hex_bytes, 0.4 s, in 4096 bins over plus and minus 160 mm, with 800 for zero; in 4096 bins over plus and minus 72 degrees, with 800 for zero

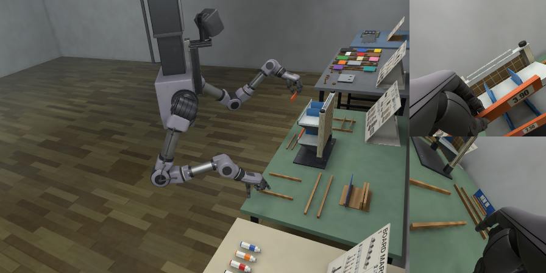R 158 1010 1210, 26 96 -11, 96 -24 13, 64, tips 15 -7 125, 25 100 126, 5 44 74, -11 41 66, -27 38 59. L 475 762 1797, 24 95 -21, -85 31 43, 3, tips 15 -36 124, 21 -54 126, 5 -54 124, -12 -43 55, -28 -40 51. Base. Camera 1095, -5 49 87, 99 10 0

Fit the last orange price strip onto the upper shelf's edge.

800800800800800800564800800800800800800800800800800800800800800800AC168AA5C7037CC826FFF800800800800800800800800800800800800800800800800800800
